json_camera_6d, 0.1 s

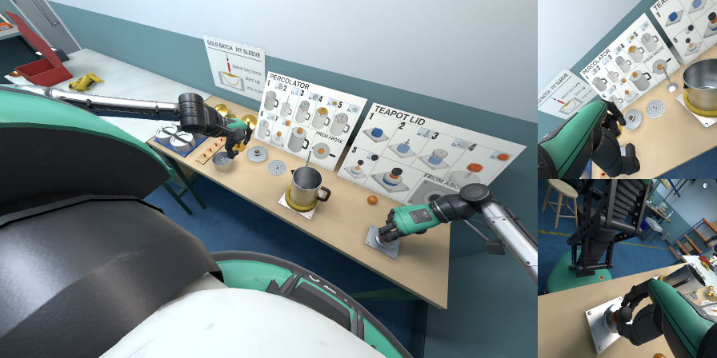R 389 178 564, 0 57 82, -100 8 -5, 23, tips 15 28 124, 24 67 125, 6 66 125, -10 43 56, -22 42 51. L -90 -94 580, 1 56 83, -52 71 -48, 20, tips 16 -22 107, 17 -71 107, 6 -44 74, -10 -40 66, -22 -39 60. Base. Head 31 54. Camera 1433, -1 -57 -82
{"right": {"position": [0.389, 0.178, 0.564], "rotation": [0.091, 0.818, -0.568, -0.996, 0.078, -0.048], "gripper": 0.023, "thumb": [0.015, 0.028, 0.124], "index": [0.024, 0.067, 0.125], "middle": [0.006, 0.066, 0.125], "ring": [-0.010, 0.043, 0.056], "little": [-0.022, 0.042, 0.051]}, "left": {"position": [-0.090, -0.094, 0.580], "rotation": [0.857, 0.420, -0.298, -0.515, 0.713, -0.475], "gripper": 0.020, "thumb": [0.016, -0.022, 0.107], "index": [0.017, -0.071, 0.107], "middle": [0.006, -0.044, 0.074], "ring": [-0.010, -0.040, 0.066], "little": [-0.022, -0.039, 0.060]}, "base": [0.000, 0.000, 0.000], "head": [0.538, 0.947]}

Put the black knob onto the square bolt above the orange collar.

{"right": {"position": [0.390, 0.179, 0.565], "rotation": [-0.272, 0.792, -0.546, -0.962, -0.220, 0.159], "gripper": 0.009, "thumb": [0.016, 0.037, 0.122], "index": [0.023, 0.062, 0.124], "middle": [0.006, 0.060, 0.123], "ring": [-0.010, 0.043, 0.056], "little": [-0.021, 0.041, 0.052]}, "left": {"position": [-0.089, -0.094, 0.580], "rotation": [0.857, 0.420, -0.298, -0.515, 0.713, -0.475], "gripper": 0.021, "thumb": [0.016, -0.022, 0.107], "index": [0.016, -0.071, 0.107], "middle": [0.006, -0.044, 0.075], "ring": [-0.010, -0.040, 0.066], "little": [-0.021, -0.039, 0.059]}, "base": [0.000, 0.000, 0.000], "head": [0.538, 0.947]}
